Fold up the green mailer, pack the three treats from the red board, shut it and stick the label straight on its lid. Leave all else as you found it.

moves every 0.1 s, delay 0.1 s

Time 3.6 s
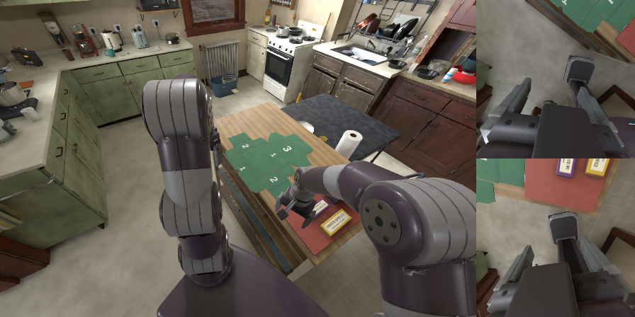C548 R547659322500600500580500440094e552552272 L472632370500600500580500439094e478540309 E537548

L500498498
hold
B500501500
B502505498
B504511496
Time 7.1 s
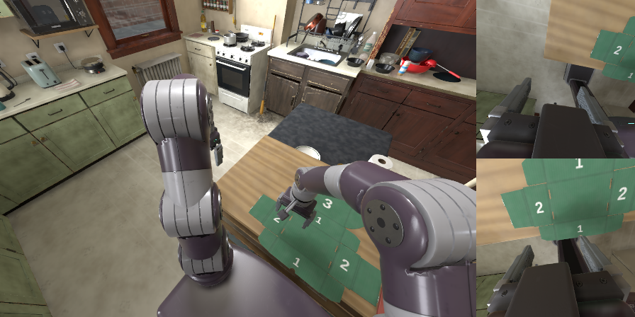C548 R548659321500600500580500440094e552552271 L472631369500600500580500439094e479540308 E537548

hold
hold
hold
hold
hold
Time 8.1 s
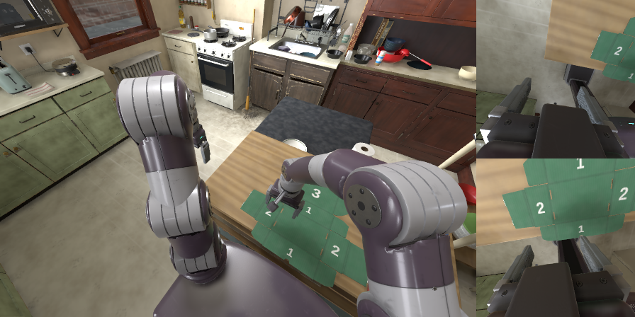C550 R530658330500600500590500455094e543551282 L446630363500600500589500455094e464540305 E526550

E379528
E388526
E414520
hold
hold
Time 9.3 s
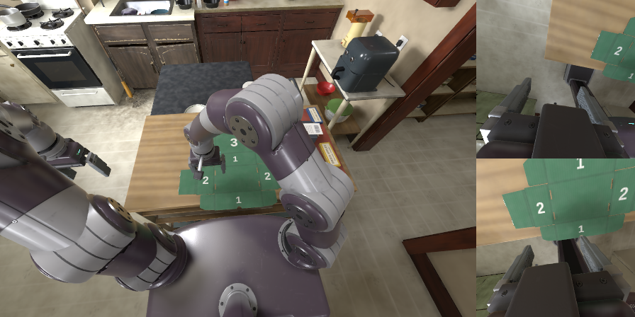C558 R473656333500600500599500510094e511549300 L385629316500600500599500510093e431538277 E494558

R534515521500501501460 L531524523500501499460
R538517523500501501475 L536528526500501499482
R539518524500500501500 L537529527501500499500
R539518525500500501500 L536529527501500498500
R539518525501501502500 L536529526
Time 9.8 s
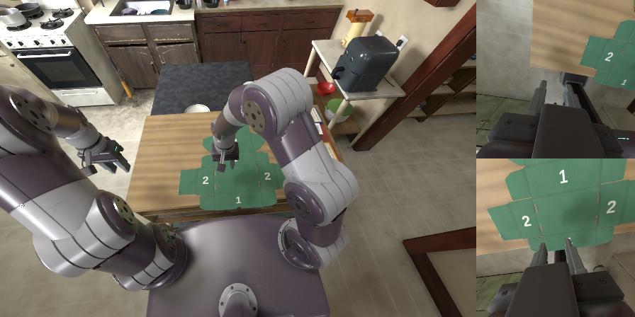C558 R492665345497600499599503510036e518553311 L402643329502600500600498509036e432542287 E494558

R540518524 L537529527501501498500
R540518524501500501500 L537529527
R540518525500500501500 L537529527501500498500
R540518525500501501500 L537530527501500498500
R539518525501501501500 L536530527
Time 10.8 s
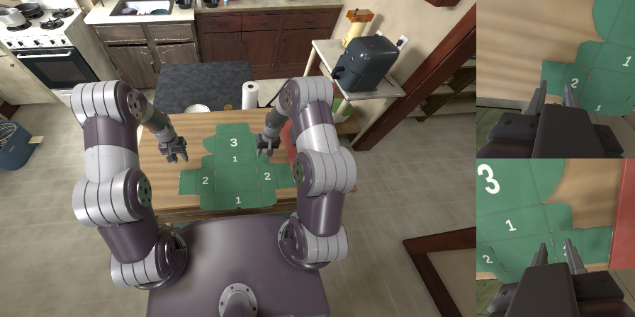C558 R536687373491600498599509507036e543573334 L442678361507600500599493508036e444565319 E494558

R523510515 L535528526501501498500
R512505507 L528524521
L521517516
L511508508
L503502502501500499500
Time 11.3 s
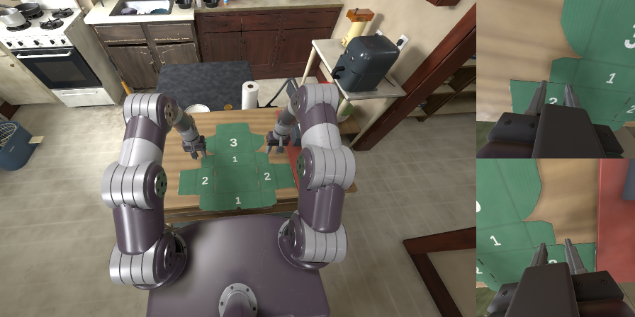C558 R543690377490600499599510507036e547577335 L455689371508600500599492507036e451578327 E494558

hold
hold
hold
hold
hold
L499498498
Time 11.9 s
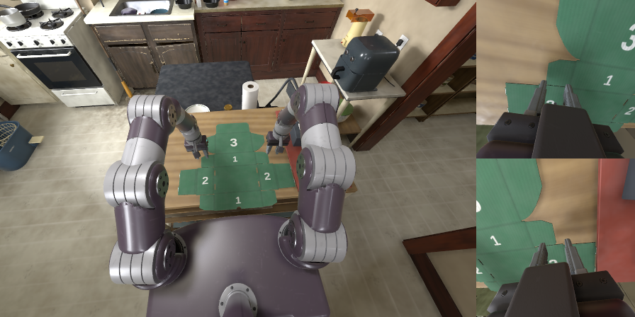C558 R542690378490600500599510507036e547577336 L456690372509600501599491507036e451578328 E494558

hold
hold
hold
R496511499 L497512499
R493524499500499500500 L495525498500499500500
R492530499 L494529499
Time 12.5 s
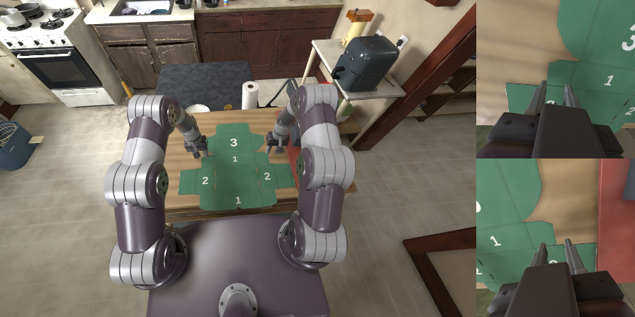C558 R541695378490600499599510507036e546581338 L455695371509600500599491507036e450582330 E494558

R492529499 L495527499
R495522498 L497521498
R498513498 L500514498
R499506499 L501506498
hold
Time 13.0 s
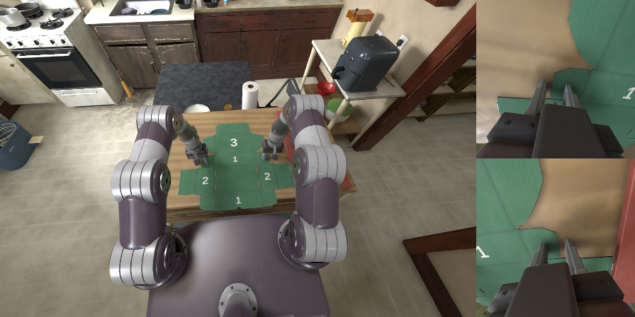C558 R539704379491600500599509508036e544589341 L453704372509600501599491508036e450590333 E494558

hold
R495503498 L505503499
R491501498 L509502499
R488501498 L512502500
R488501498 L512501500500500498500
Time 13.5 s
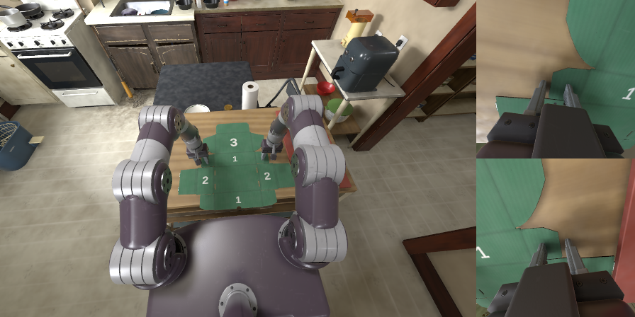C558 R537704378492600500599508507038e542588341 L455704372508600501599492508037e451589333 E494558

R492501498
R496500499 L505501499
R496496499 L505497499
R495491500 L505492500
R491489505 L501489506
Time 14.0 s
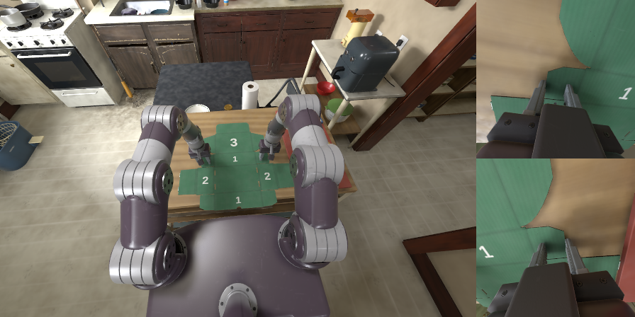C558 R536703377492600499599508507039e542587340 L456703371508600501599492508039e452588331 E494558

R486490512 L497490513
R480492521 L491492522
R476493527 L488493529
R477494525 L490494526
R481493517500500503500 L495493519501500497500
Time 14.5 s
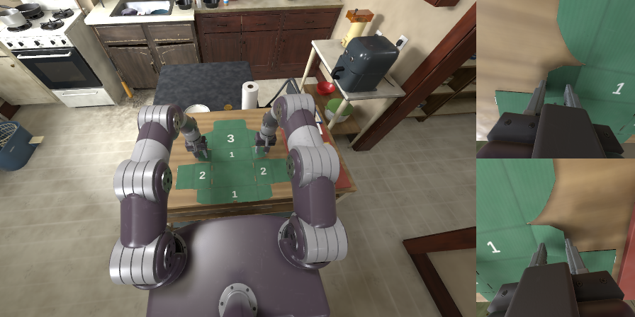C558 R528699388492600499599508507036e537590342 L451699382508600500599492508036e448592334 E494558

R487486508500500509500 L500486509501500492500
R489480500499500515500 L508480501501500486500
R489479497499500518500 L513479499502500482500
R487481498499500519500 L514481499502500481500
R484484499499500519500 L515485500501500481500
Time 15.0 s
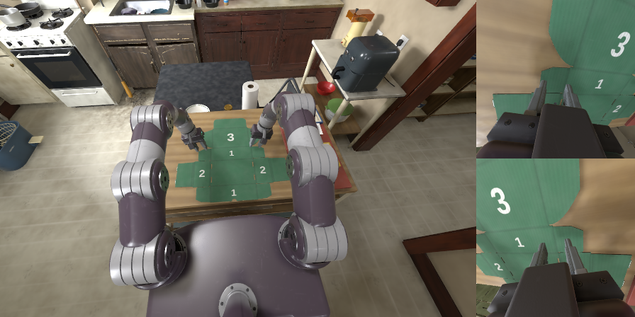C558 R520691390471596498595529507036e541588342 L454691386530595503595470507036e442589333 E494558

R483487499499500519500 L516488501501500482500
R482491498499500516500 L518491501501500485500
R481494497499500511500 L520494501501500489500
R480499497500500506500 L521500500501500494500
R480504497500500502500 L521505500
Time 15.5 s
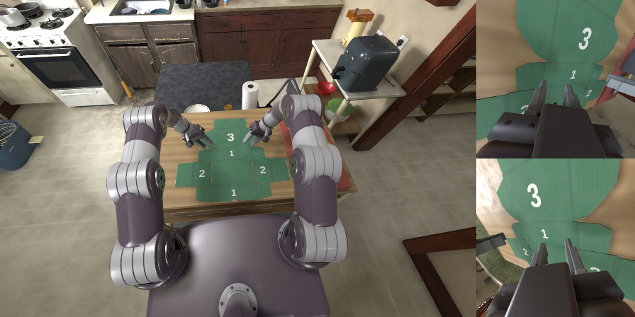C558 R509687390446584496584554507036e542590342 L465687387554584504584446506036e441592333 E494558

R480509497 L520509500500500500500
R480513497500500498500 L520512500500500502500
R483516498 L518515500
R486516498501500498500 L515517500500500502500
R489516497501500498500 L511517499500500502500
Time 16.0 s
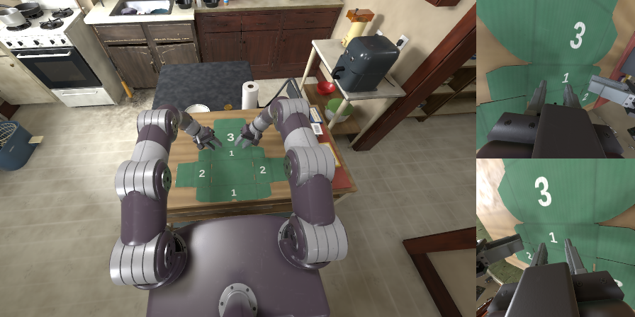C558 R500693389448585496585552507036e536596343 L475693387552585504585448506036e448597335 E494558

R494512498501500497500 L505513499500499503500
R503498499501500493500 L496498498500499507500
R513482500501500488500 L487481498500500512500
R527472500501500485500 L474472496499500515500
R539470499501500483500 L462470493498500517500
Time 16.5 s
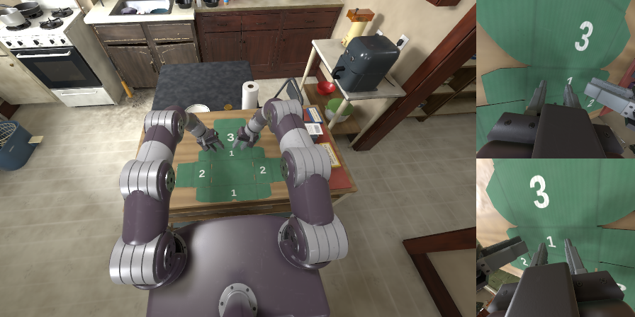C558 R504691389463593497592537508036e533589341 L471691387537593503593463507036e450591333 E494558

R547476494501500484500 L454476487498500516500
R551484487501500486500 L451484480499500514500
R552492479500500490500 L452492472499501510500
R551498474500500493500 L454498466499501506500
R550504472500500495500 L455504464499500505500
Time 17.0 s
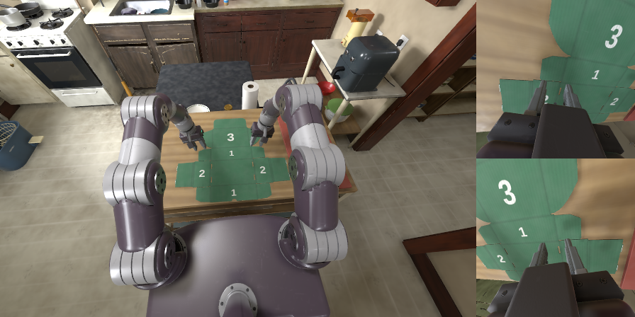C558 R528684383482598499598518508036e542575335 L448684377518598502598482507036e442577327 E494558

R549508473500500496500 L456508465499500505500
R548513475500500496500 L456513467499500504500
R547517476500500496500 L457516470499500503500
R539515480500500497500 L464515475499500503500
R529511485 L473511480
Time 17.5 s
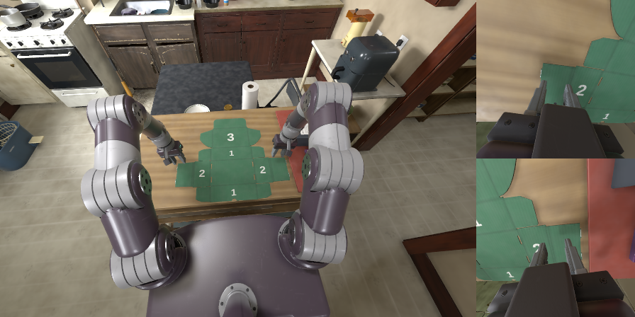C558 R555691370489599500599511508036e555575333 L424691360511599501599489508036e430576323 E494558

R516506491499500498500 L485505488
R506501495 L495501495500500501500
R501499498
hold
R498500500 L502500501
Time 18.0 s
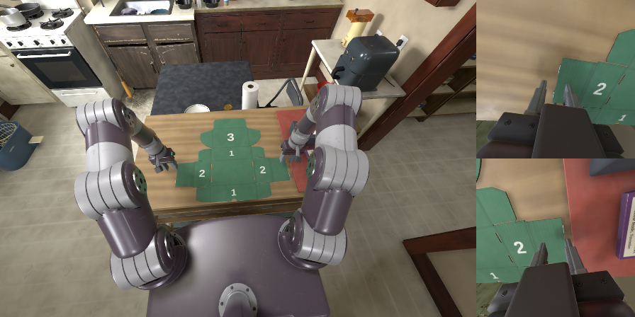C558 R559693367490600499599510508036e558576333 L420693357510600501599490508036e427577322 E494558

R491501507 L512501509
R481502515 L522502519
R473504522 L531504527
R469505525 L536504531
R468505526 L538504533
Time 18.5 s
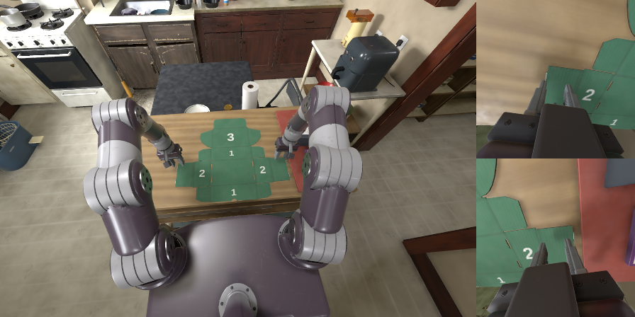C558 R548695377491600499599509508036e550581337 L433695368509600500599491508036e436581327 E494558

R468504524501501500500 L537504532501501500500
R473503520 L532503526
R480503515 L524503518
R488506507 L514506510
R494510502 L506510502
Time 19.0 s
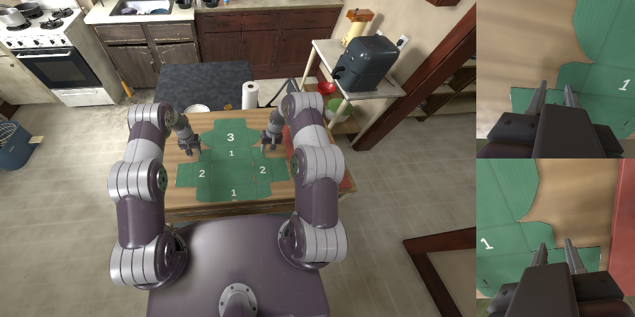C558 R536697386491600499599509507036e542588341 L447697380509600500599491507036e446590332 E494558

R497512499 L502512499
R497511499 L502512499
R498510499 L502511499
R498508499 L502508500
R495505498 L505504499
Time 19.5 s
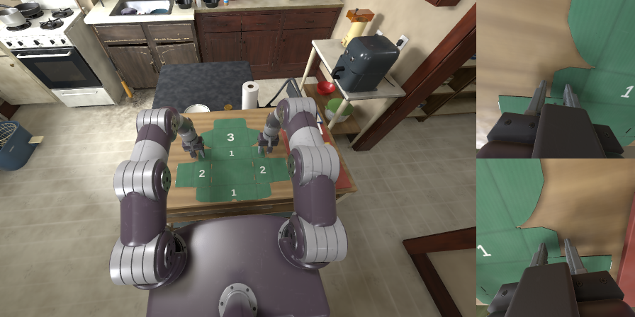C558 R534704387491600499599509507036e541593342 L448704381509600501599491507036e446595334 E494558

R492502498 L509502499
R489502498 L511502500
R489502498 L510502500
R493502499 L507502500
R495502499
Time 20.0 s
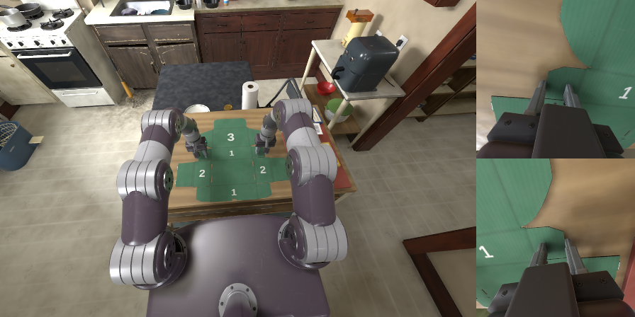C558 R531704387492600500599508506039e539593343 L452704382508600501599492507038e449595335 E494558

hold
hold
R495497499 L505497500
R495491500 L505491500
R493484503 L506484504
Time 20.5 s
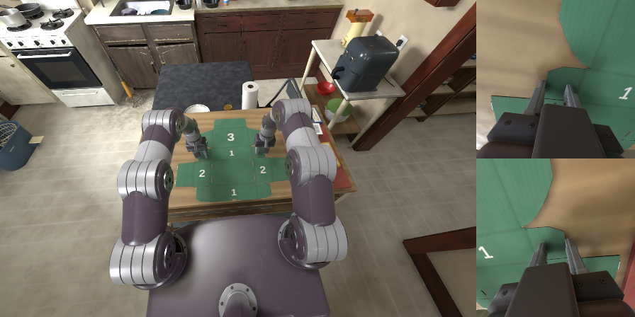C558 R531703387493600500600507507039e539592342 L452703381508600501599492507039e449594334 E494558

R490480505500500504500 L509480507500500497500
R487479507499500510500 L512478509500500491500
R485481509498500515500 L513480511501500485500
R488490507499500512500 L510490509501500488500
hold
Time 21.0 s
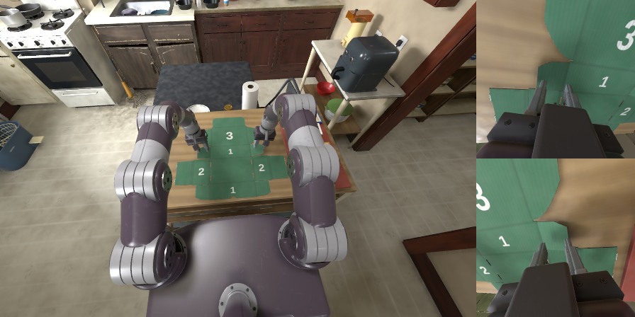C558 R526694391480598499598520506036e541589342 L455694386520598501598480507036e447591334 E494558

R500497499
L500497497
hold
hold
R500500499
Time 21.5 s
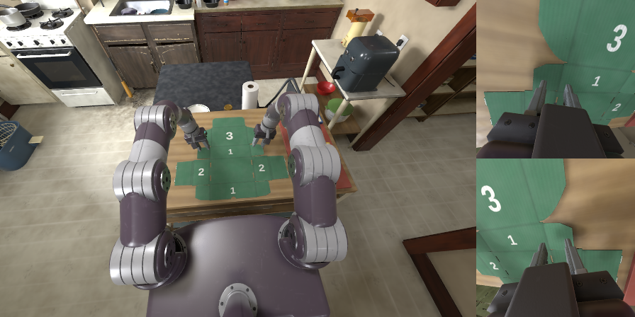C558 R526693391477597499597523506036e541589342 L456693386522598502597478507036e446591333 E494558

hold
hold
hold
R510501495500499500500 L486501492500499500500
R518506493 L474505488
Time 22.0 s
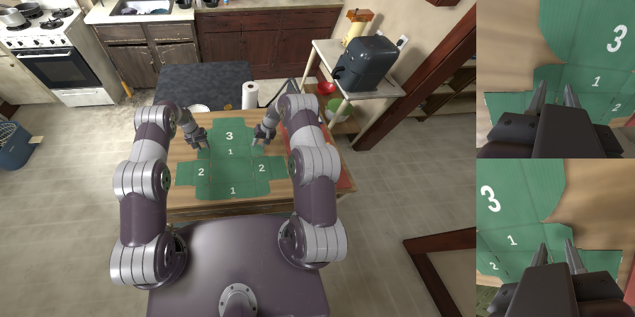C558 R526693390477597499597523507036e542588341 L455693386522598502597478507036e445590333 E494558

R516513495 L478513491
R509519498 L488520495
R502519500 L498519499
R496514499 L505513501
R491506498 L509506499
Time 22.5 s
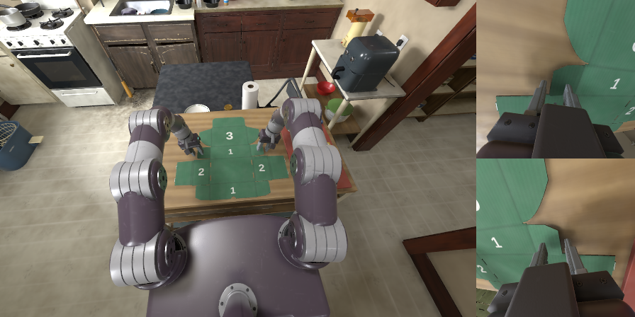C558 R532702389477597498597523507036e545595343 L448702383522597501597478508036e442596334 E494558

R490499497 L510500498
R490491497 L509491499
R491485498 L509484500500500499500
R488481498500500503500 L512481500500500497500
R485480498499500506500 L514481500500500494500
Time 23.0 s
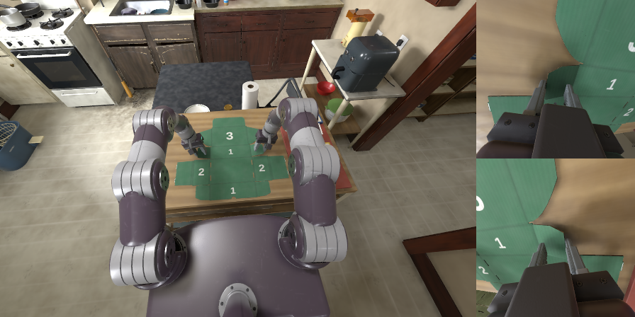C558 R528698389478598499597522507038e542590342 L452698384522598502597478507037e444592333 E494558

R485480498499500509500 L515480501501500490500
R485480498499500513500 L515479500501500487500
R484481497499500516500 L516481499501500484500
R483485497499500518500 L517485499501500483500
R482489498499500515500 L518490501501500485500
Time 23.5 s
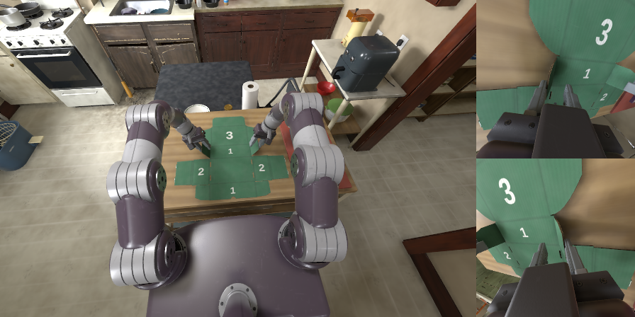C558 R519688388458591497590542507036e545587340 L460688384542591503590458507036e442588332 E494558

R481494498499500511500 L519495501501500489500
R480500498 L520500501501499494500
R479505497500500502500 L521504500
R479509496500500500500 L521509500500500500500
R480512497500500499500 L519513500500500501500
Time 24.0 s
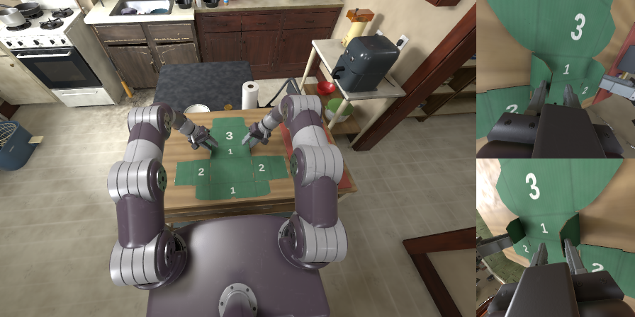C558 R509688387446584496584554506036e541590341 L471688385554584504584446507036e445592333 E494558

R482515498500500498500 L517515500500500502500
R485517498501500498500 L515517500500500503500
R490517498501500498500 L511517500
R494513498500500497500 L506513499500500503500
R503498499501500493500 L497497498500500507500
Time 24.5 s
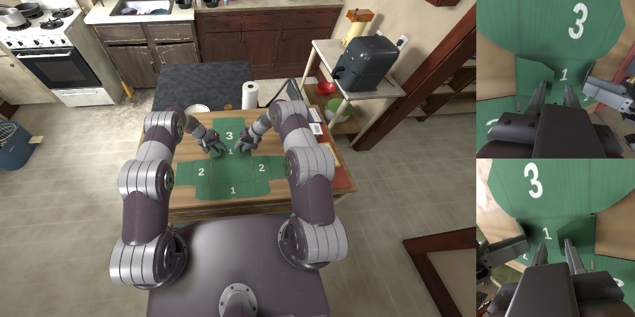C558 R500697387450587496586550507036e535596342 L479697385549587504587450507036e451598334 E494558

R513482499501500489500 L487482497499500511500
R527472499501500485500 L474472496499500515500
R538471499501500482500 L462471493499500517500
R546476494501500484500 L454476487499500516500
R551484488501500487500 L451483480499500514500
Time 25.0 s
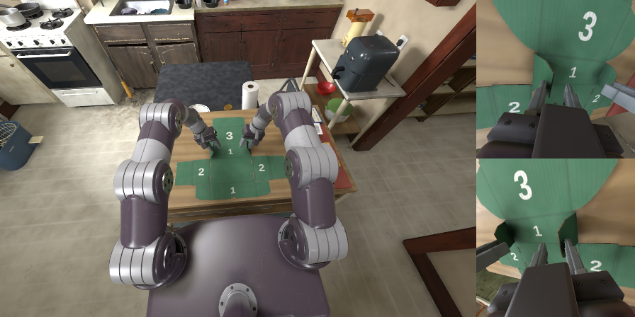C558 R513687387472596498596528507036e537581338 L466687383528596503596472508036e450583330 E494558

R552492480501500490500 L452492472499500510500
R551498474500500493500 L454499466498500506500
R550504472500499495500e524487495 L455503465499500505500e487494493
R549508473500499496500 L455507466499501505500
R549513474500500496500 L455513467499501504500
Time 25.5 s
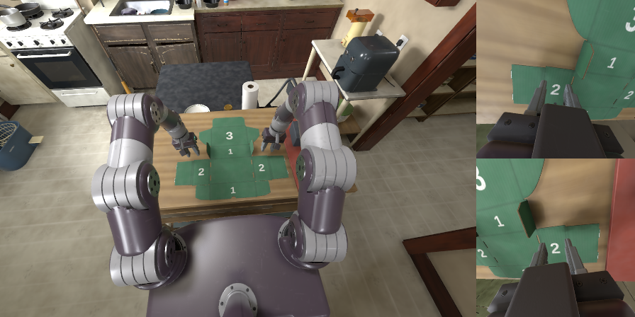C558 R543687374486599500599514508036e549573334 L439687367514599502599486508036e439575324 E494558

R547516476500500496500 L457517468499500503500
R538514481500500497500 L464515474
R528511485499500497500 L473510480500500502500
R516506491 L485505488500500502500
R506501495
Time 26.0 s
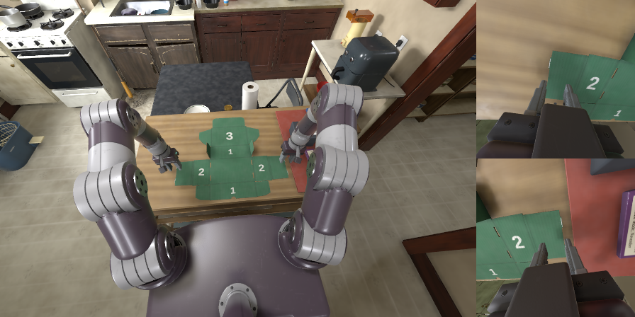C558 R561693366490599499599510508036e559576333 L423693355511599501599489508036e429577321 E494558

hold
hold
R497511500 L503511500
R494521500 L506521501
R495522500 L505522501
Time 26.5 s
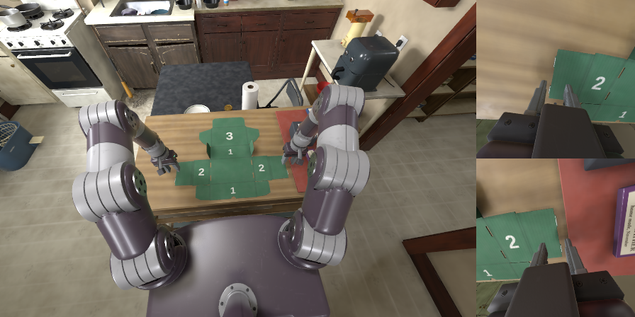C558 R560697366490600499599510508036e559580335 L423697355510600501599490508036e429580323 E494558

R497517500 L502518500
R498513499 L501513498
R499509498 L501508498
R496504498 L504504499
R493502498 L507501500
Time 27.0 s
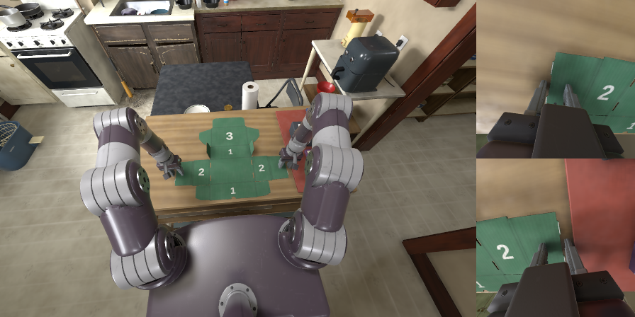C558 R559705366491600499599509508037e559585337 L424705356510600501599490508036e429586325 E494558

R492502498 L509501500
R492502498 L508501501
hold
R495500499
R495495499 L504495500
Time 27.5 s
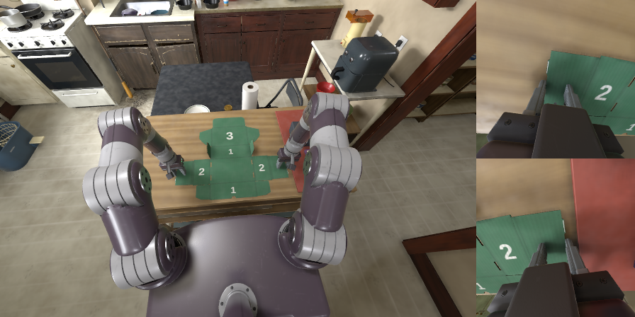C558 R557705366492600500599508507039e557584337 L426705356508600501599492508038e431585326 E494558

R495488498 L504488499
R493482496 L506482498
R490478496 L509478498
R486477496500500504500 L514477499500500497500
R484479496499500505500 L516479499500500496500
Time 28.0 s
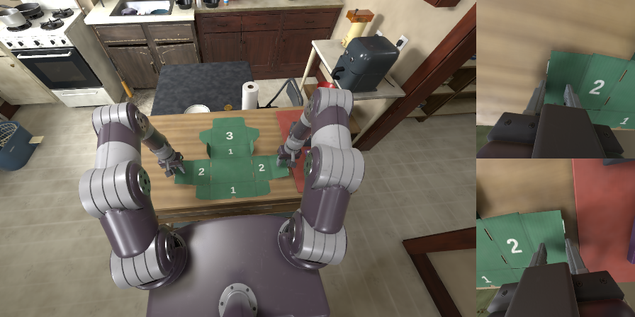C558 R555696366492600500599508508039e555576334 L428696356508600501599492508038e433577322 E494558

R487488497 L513488499500500496500
hold
hold
hold
hold
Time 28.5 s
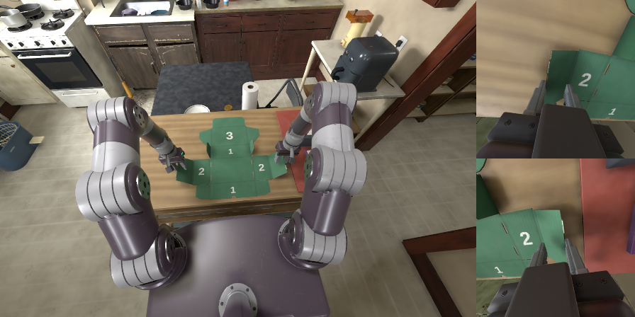C558 R552691366490599500599510508038e554574333 L431691357510599502599490508038e434575322 E494558

R487494497499500504500 L513494499500500496500
R478487496499500506500 L522487500500500494500
R472488495499500507500 L528488500500500493500
R470492495499500507500 L530492501500500493500
R470498495499500506500 L530498501500500494500
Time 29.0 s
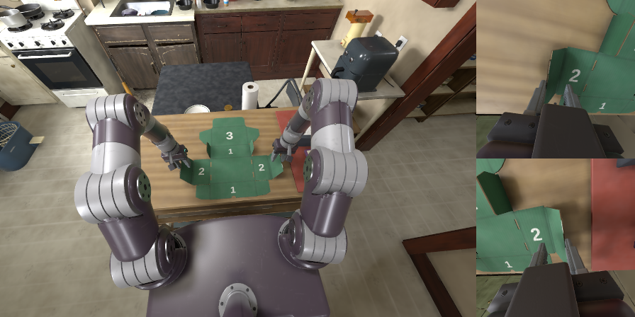C558 R544686366484599500598516508037e549569331 L439686358516599502598484508036e439570320 E494558

R474501494 L526501499
R487498487 L515497490499500498500
R499492476499500499500 L504492477499500501500
R504491463500500498500 L502490463500500502500
R504495453500500497500 L504495453500500503500
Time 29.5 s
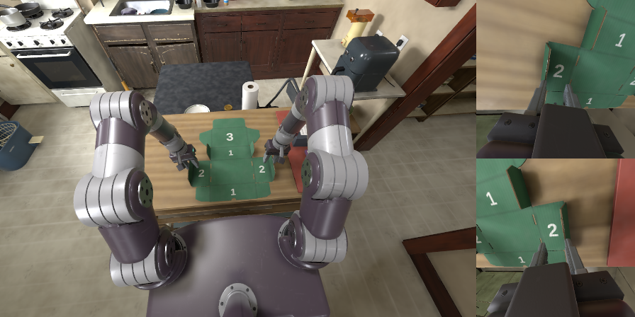C558 R537683357483599499598517508036e546563323 L447683351517599501598483508036e443564313 E494558

R503508454500500496500 L504509454500500504500
R502521462500500496500 L504522462499500504500
R501527475500500496500 L502526476499500503500
R501524486500500497500 L501524486499500503500
R501514492 L500514493
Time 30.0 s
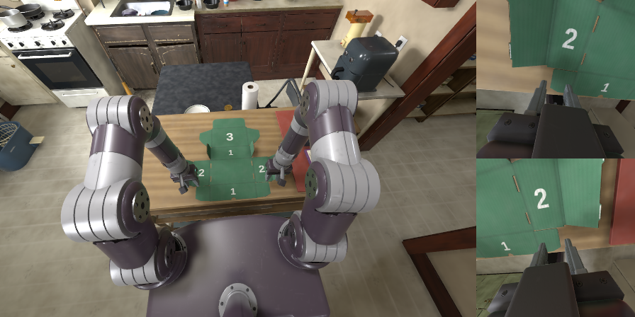C558 R538691339490599500599510508036e544568322 L449691333510599501599490508036e446568313 E494558

hold
hold
L500499498
hold
hold
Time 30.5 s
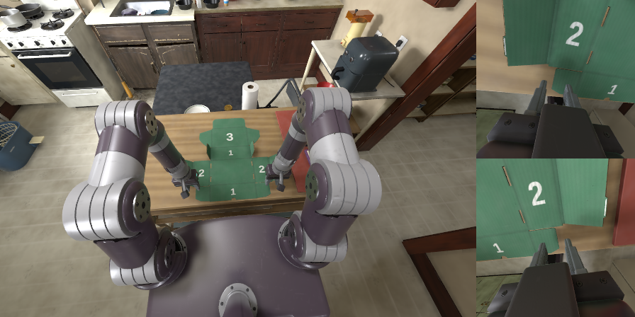C558 R538694338490600500599510508036e544569322 L449693331509600501599491508036e446569313 E494558

hold
L501500500
hold
hold
hold
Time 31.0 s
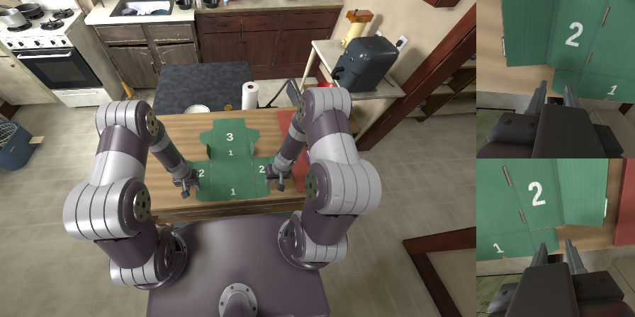C558 R538694338490600500599510508036e544569322 L449694332509600500599491508036e446569313 E494558

R498509497 L502508498
R496518495 L503517496
R496521495 L504521495
R496519496 L504520496
R497515497 L502515497
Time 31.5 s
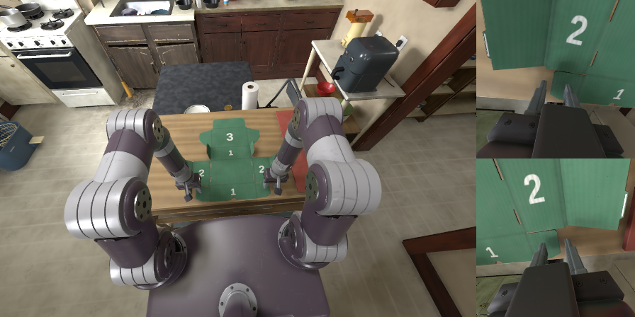C558 R537702336490600499599510507036e543577322 L451702330509600500599491508036e447577314 E494558

R498510498 L502510498
R495505499 L505505499
R492502499 L508501499
R489502499 L510501500
R489501500 L510501501500501499500
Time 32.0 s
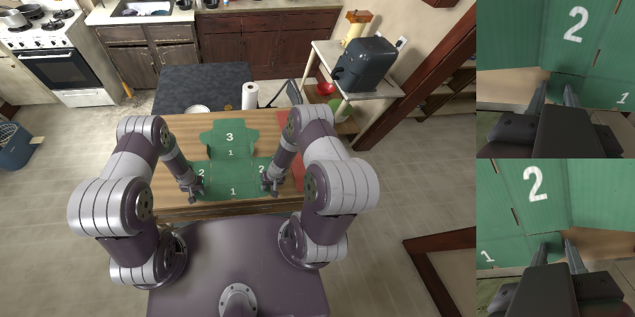C558 R534705336491600500599509507037e540580323 L454705331508600501599492508037e449580315 E494558

R492501500
L505500501
R495496500 L504496501
R494491500 L504491501
R493484500500500502506 L507484501500500498507
